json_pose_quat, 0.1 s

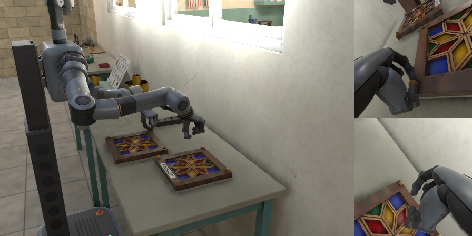R 478 -497 958, 0 0 -100, 94 34 1, 11, tips 17 27 108, 26 65 109, 6 44 75, -13 40 67. L 424 -123 858, 3 -12 -99, -39 91 -12, 3, tips 16 -32 107, 25 -58 109, 6 -45 64, -14 -43 57. Base. Camera -137 -1606 1547, 41 84 -37, 90 -44 -2
{"right": {"position": [0.478, -0.497, 0.958], "rotation": [0.001, 0.573, 0.819, 0.003], "gripper": 0.011, "thumb": [0.017, 0.027, 0.108], "index": [0.026, 0.065, 0.109], "middle": [0.006, 0.044, 0.075], "ring": [-0.013, 0.040, 0.067]}, "left": {"position": [0.424, -0.123, 0.858], "rotation": [0.006, -0.198, 0.978, -0.060], "gripper": 0.003, "thumb": [0.016, -0.032, 0.107], "index": [0.025, -0.058, 0.109], "middle": [0.006, -0.045, 0.064], "ring": [-0.014, -0.043, 0.057]}, "base": [0.000, 0.000, 0.000]}

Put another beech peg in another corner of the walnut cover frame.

{"right": {"position": [0.480, -0.498, 0.956], "rotation": [0.000, 0.573, 0.819, 0.003], "index": [0.025, 0.065, 0.109], "middle": [0.006, 0.043, 0.075], "ring": [-0.013, 0.041, 0.067]}, "left": {"position": [0.425, -0.122, 0.854], "rotation": [0.003, -0.198, 0.979, -0.057], "gripper": 0.005, "thumb": [0.017, -0.030, 0.107], "index": [0.025, -0.059, 0.109], "ring": [-0.013, -0.042, 0.056]}}
